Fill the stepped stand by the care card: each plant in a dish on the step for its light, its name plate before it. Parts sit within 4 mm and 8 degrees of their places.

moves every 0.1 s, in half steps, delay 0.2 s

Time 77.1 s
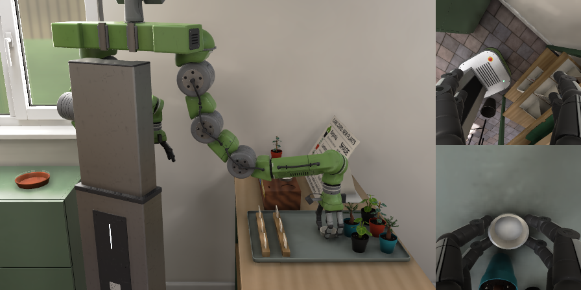C518 R596693599500600500484500599042t519471647i518530647m482530647r482470647e520632611 L432669713500600500582500557126t518574647i518426647m482426647r482574647e388626652

R497486500t500510496i500484495m500484495r500514496
R496468502t500512496i500483495m500482494r500516495
R486450512500504497500m500483495
R473440527500506497500
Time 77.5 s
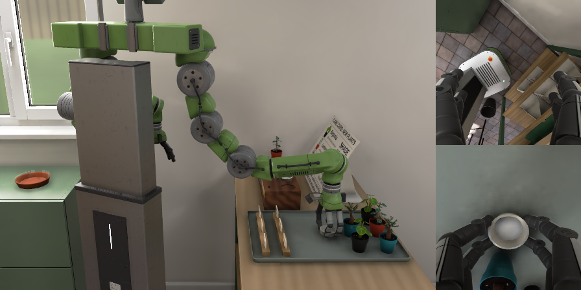C518 R596690599500600500484500599040t519472646i518528646m482528646r482471646e520632611 L432669713500600500582500557126t518574647i518426647m482426647r482574647e388626652

R458438551501506498500m500484496
R449442572500506500500
R446452588502508501500
R450460596502508501500
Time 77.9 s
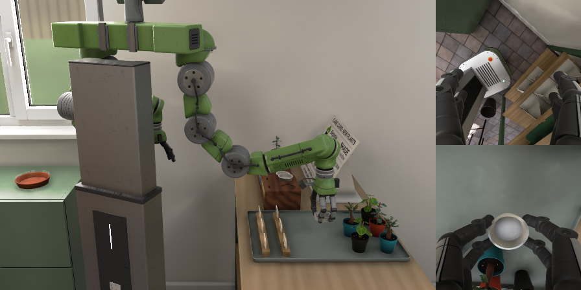C518 R590680607502600500487501599040t519472646i518528646m482528646r482472646e515633613 L432669712500600500582500557126t518574647i518426647m482426647r482574647e388626652

R454466601502508501500
R455470602502508501500
R457474603503508502500
R458476602503508502500
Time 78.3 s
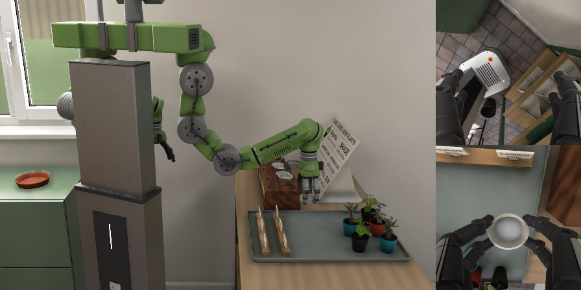C518 R581672626503600499493501600040t519473646i518528646m482528646r482472646e507633618 L432669713500600500582500557126t518574647i518426647m482426647r482574647e388626652

R463480596502508501500
R467484584500506503500
R474488569502504504500
R479492552503504502500
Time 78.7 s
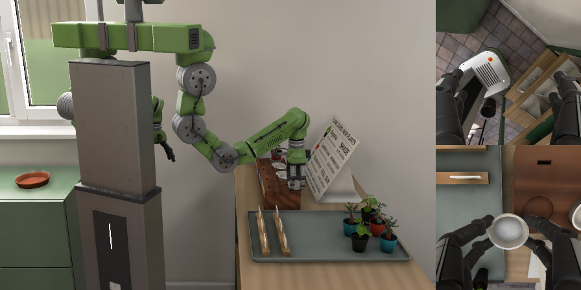C518 R572667649502600499499501600040t519473646i518528646m482528646r482472646e504632624 L432669713500600500582500557126t518574647i518426647m482426647r482574647e388626652

R486496534
R490498520500502500500
Re492464501
Re491464498
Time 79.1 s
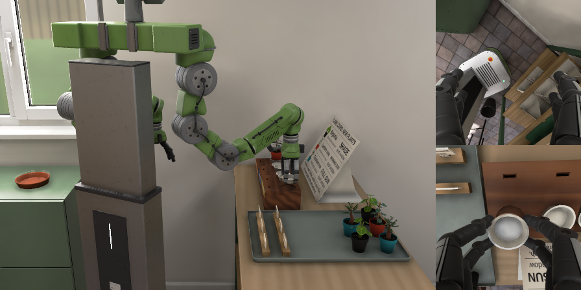C518 R569666657501600500501500600040t519473646i518528646m482528646r482472646e504631627 L432669713500600500582500557126t518574647i518426647m482426647r482574647e388626652

R498498499502500501500
hold
hold
R498512499
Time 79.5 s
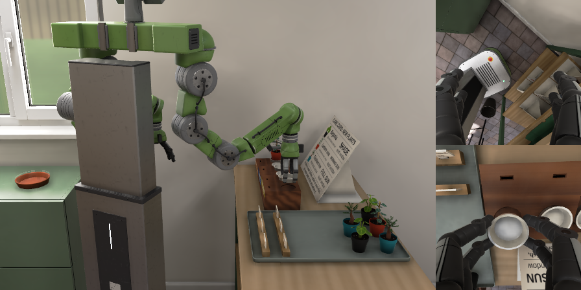C518 R569666657500600500502500600040t519473646i518528646m482528646r482472646e504631627 L432669713500600500582500557126t518574647i518426647m482426647r482574647e388626652

R498524496
R498528496e494510498
R498524499e494504498
R498520499e496502499
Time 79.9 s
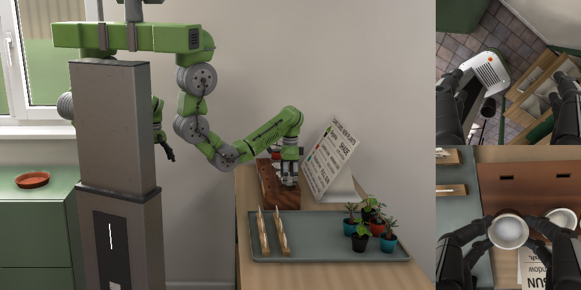C518 R569670657500600500502500600040t519473646i518528646m482528646r482472646e504633627 L432669713500600500582500557126t518574647i518426647m482426647r482574647e388626652

R497514498e496502499
R497506498e498500499
Re498500499
hold
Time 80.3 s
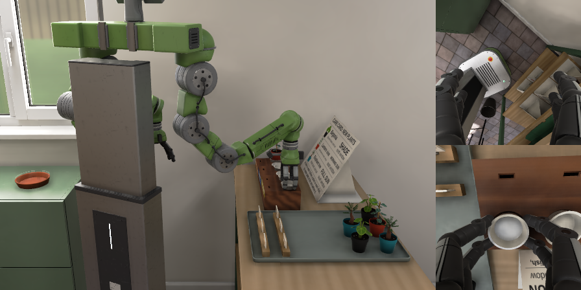C518 R569673657500600500502500600040t519473646i518528646m482528646r482472646e503633626 L432669713500600500582500557126t518574647i518426647m482426647r482574647e388626652

hold
R498504499t499505498i500492498m500492498r500508498
Rt500499500i500499500m500499500r500501500
Ri500501500m500501500r500499500
Rt500499500i500502500m500502500r500499500
Rt500499500i500503500m500502500r500498500
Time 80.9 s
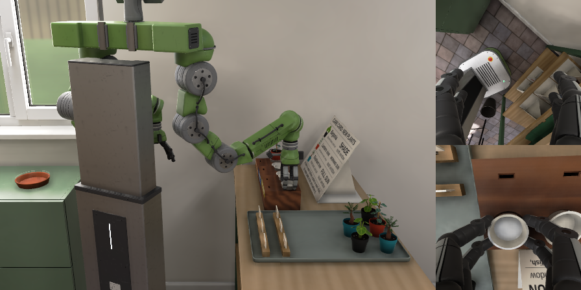C518 R569673657501600500502500600043t519471646i518529646m482529646r482470646e503633626 L432669713500600500582500557126t518574647i518426647m482426647r482574647e388626652

R497502498t500497500i500503500m500503500r500497500
R497488498t500490500i500510500m500510500r500491500
R500472497t500483500i500517500m500517500r500483500
R509452495501508496500
R523442487499518492500t499493500i500508500m500508500r500492500
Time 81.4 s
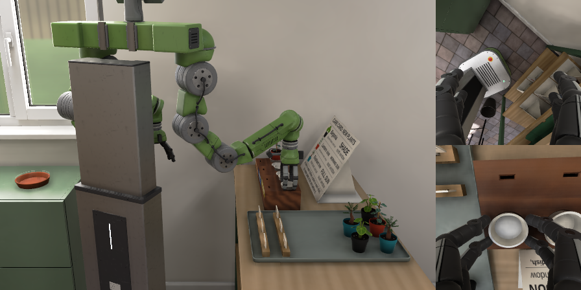C518 R570671657500600500502500600061t519461646i518538646m482538646r482462646e503632626 L432669713500600500582500557126t518574647i518426647m482426647r482574647e388626652

R546442477500528487500m500502500r500498500
R567450466498532486500
R581464459498534486500
R589476455496534486500
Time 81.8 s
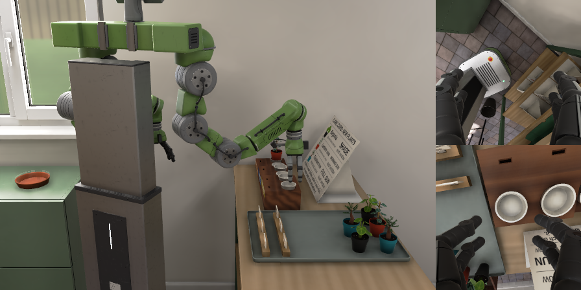C518 R579660653508600499519499598076t518454646i518546646m482546646r482454646e508629627 L432669713500600500582500557126t518574647i518426647m482426647r482574647e388626652

R591488455496534486500
R594494455494534485500
R594500455494534485500
R591504455494536485500
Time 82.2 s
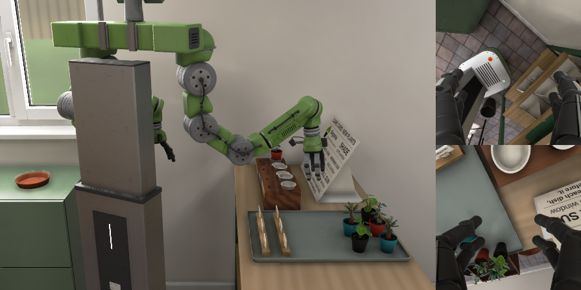C518 R598657644516599493542500591076t518454646i518546646m482546646r482454646e521627628 L432669713500600500582500557126t518574647i518426647m482426647r482574647e388626652

R590508457493534487500
R589510458490534487500
R581510462491530488500
R569510468493526489500
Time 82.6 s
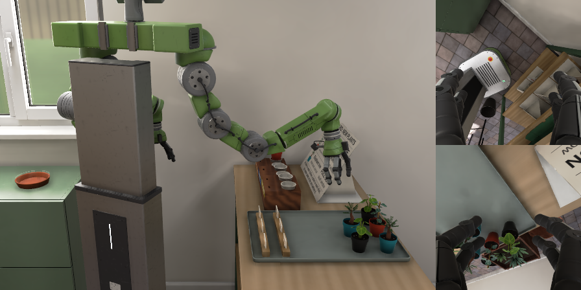C518 R615659635520597484561500579076t518454646i518546646m482546646r482454646e530624628 L432669713500600500582500557126t518574647i518426647m482426647r482574647e388626652

R554508474495520491500
R540508481495516493500
R526506487497510495500
R513504493498506496500
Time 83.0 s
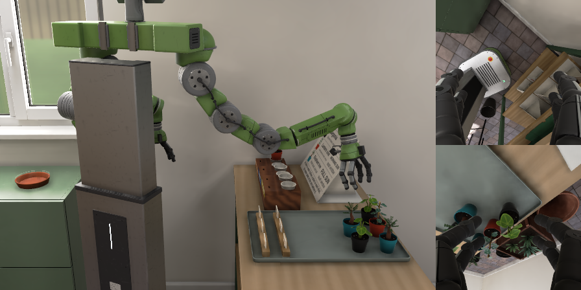C518 R629661628521595476574501567076t518454646i518546646m482546646r482454646e541617628 L432669713500600500582500557126t518574647i518426647m482426647r482574647e388626652

R502504497
Re500480500
R497498500500500500500
hold
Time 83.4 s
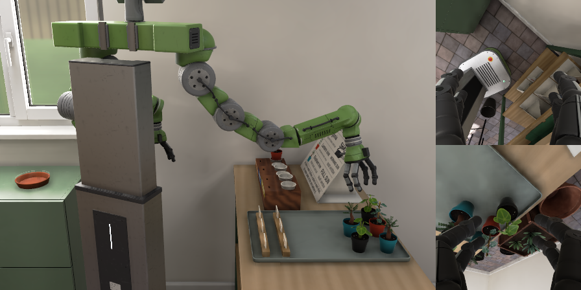C518 R632662627521594473577500564076t518454646i518546646m482546646r482454646e544615629 L432669713500600500582500557126t518574647i518426647m482426647r482574647e388626652

hold
R499512494
R503528487
R508546481501500498500
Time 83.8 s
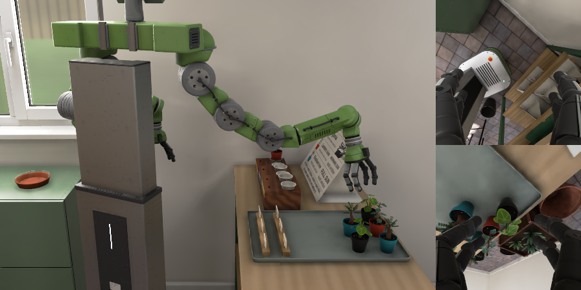C518 R632663627521594473577501564076t518454646i518546646m482546646r482454646e544615629 L432669713500600500582500557126t518574647i518426647m482426647r482574647e388626652

R510560477
R513568477
R513564480
R511554483
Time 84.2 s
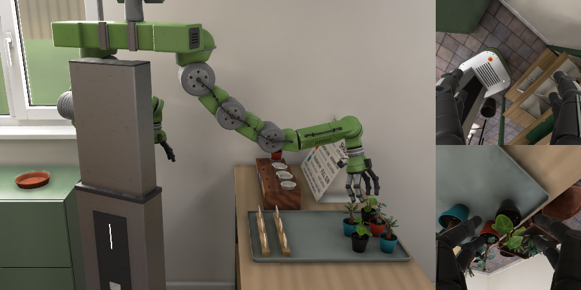C518 R634673623521594474577500564076t518454646i518546646m482546646r482454646e545615627 L432669713500600500582500557126t518574647i518426647m482426647r482574647e388626652

R508542486500500497500
R505528491
R502516494
R500506497
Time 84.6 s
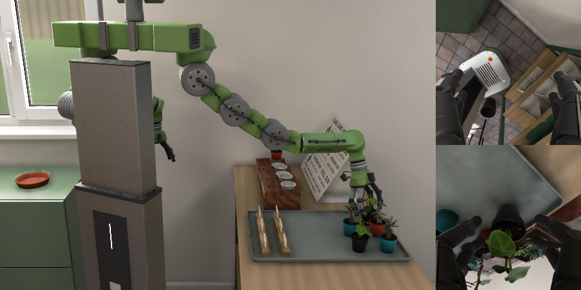C518 R637685620522594473577500563076t518454646i518546646m482546646r482454646e548612626 L432669713500600500582500557126t518574647i518426647m482426647r482574647e388626652

hold
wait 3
R496498499t500506500i500494500m500494500r500506500
R496500499t500512500i500488500m500488500r500512500
Rt500512500i500487500m500488500r500512500
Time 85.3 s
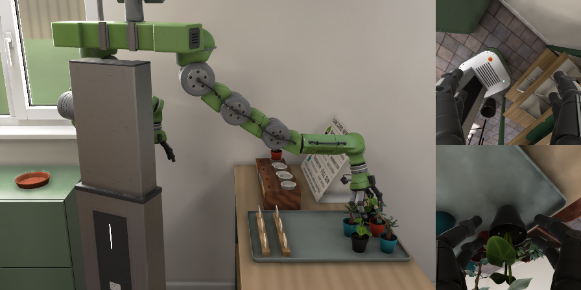C518 R638686620522594473577500563076t518454646i518546646m482546646r482454646e549611626 L432669713500600500582500557126t518574647i518426647m482426647r482574647e388626652

R498498499t500512500i500488500m500488500r500512500
Rt500512500i500488500m500488500r500512500
Rt500512500i500488500m500488500r500512500
Rt500512500i500489500m500488500r500512500
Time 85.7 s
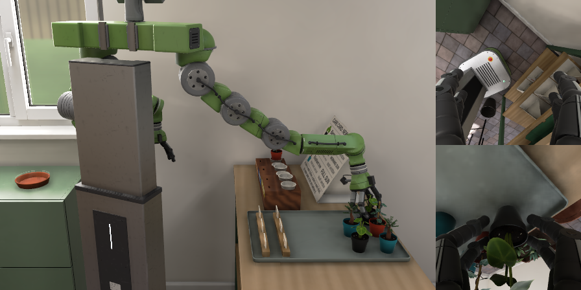C518 R638686620522594473577500563047t518469646i518532646m482532646r482468646e549611626 L432669713500600500582500557126t518574647i518426647m482426647r482574647e388626652

R497494500t500502499i500497499m500496499r500503499
R497484500t500506497i500491497m500489496r500509497
R494470501t500509496i500485495m500483494r500514495
R485450506m500484495
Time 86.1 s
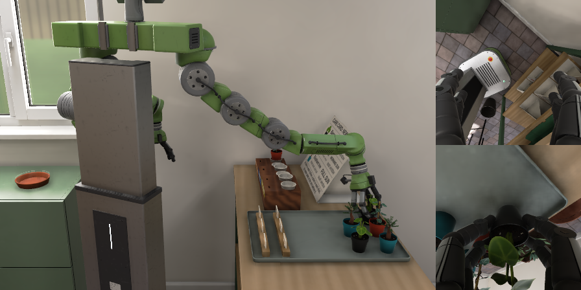C518 R637686620522594473577500564038t518474647i518528647m482529648r482472647e548612626 L432669713500600500582500557126t518574647i518426647m482426647r482574647e388626652

R469438514502498501500t500510497r500514496
R449430529502496501500t500511497i500484496m500483496r500515496
R432430541500496500500
R422436553499496502500
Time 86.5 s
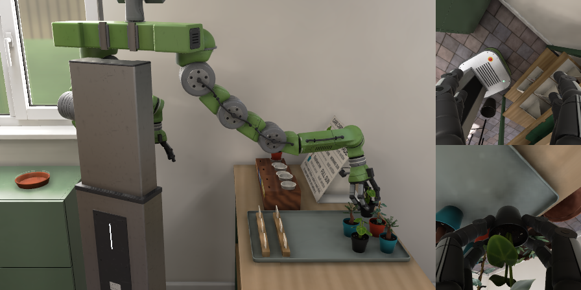C518 R634676622522594474576499564036t519475646i518527646m482528646r482473646e542618626 L432669713500600500582500557126t518574647i518426647m482426647r482574647e388626652

R420446559500496503500m500484495
R420454567500496503500
R420460569500496503500
R421468575500496503500
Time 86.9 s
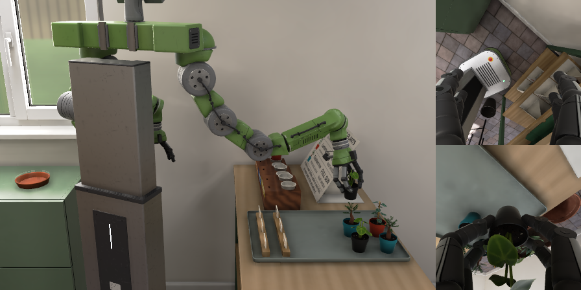C518 R618663633524594476574499567036t519475646i518526646m482527646r482473646e530625630 L432669713500600500582500557126t518574647i518426647m482426647r482574647e388626652

R421474578500496503500
R423480582500496503500
R425484586500496503500
R428490588500496503500
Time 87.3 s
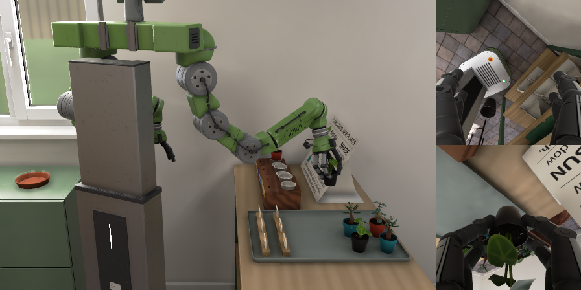C518 R605658647524594477572499569036t519475646i518526646m482527646r482473646e523627634 L432669713500600500582500557126t518574647i518426647m482426647r482574647e388626652

R429494590500496503500
R433500592500496503500
R434504593500494503500
R437508593
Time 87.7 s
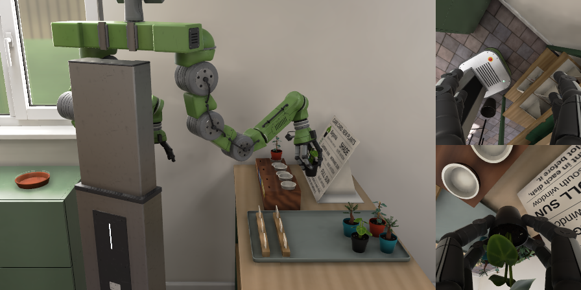C518 R588656667524594478570499572036t519475646i518526646m482527646r482473646e515627641 L432669713500600500582500557126t518574647i518426647m482426647r482574647e388626652

R441512591502496501500
R450516583502496501500
R457514573502496501500
R467514558502496501500
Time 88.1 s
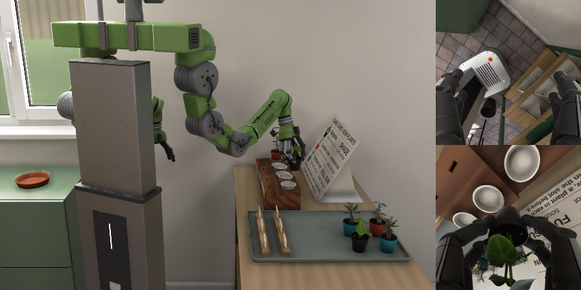C518 R576658687524595478567500574036t519475646i518526646m482527646r482473646e512626649 L432669713500600500582500557126t518574647i518426647m482426647r482574647e388626652

R474514543
R483512528503498500500
R490508515
R495504506
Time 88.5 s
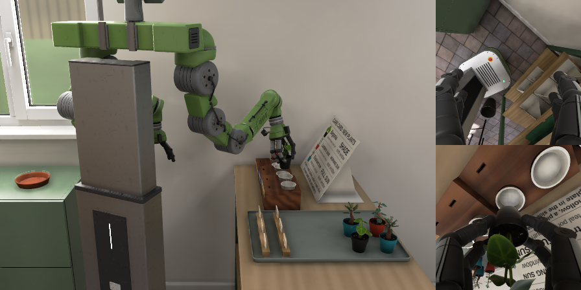C518 R570661698524595479566500575036t519475646i518526646m482527646r482473646e511626654 L432669713500600500582500557126t518574647i518426647m482426647r482574647e388626652

hold
hold
Rt499511497i501485495m501484495r501515496
hold
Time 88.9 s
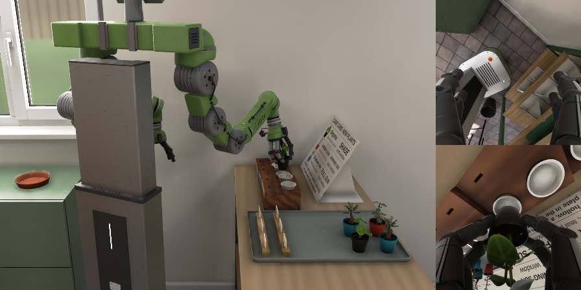C518 R570663700524595480566500576036t519475646i518526646m482527646r482473646e510627654 L432669713500600500582500557126t518574647i518426647m482426647r482574647e388626652

hold
Ri501485496m501484496r501515496
R498498496i501485496m501484496r501515496
Ri501485496m501484496r501515496
Ri501485495m501484495r501515496
Ri501485495m501484495r501515496
Ri501485495m501484495r501515496
